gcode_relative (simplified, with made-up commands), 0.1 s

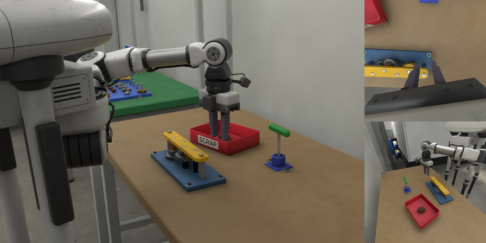R 638 -3 956, 0 0 -100, 3 -100 0, 30. Base. Camera -105 -815 1340, 58 76 -30, 79 -62 -5

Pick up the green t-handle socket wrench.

G91 G1 X10.2 Y-3.0 Z1.7 A0.0 B-0.1 C4.2 S30.0
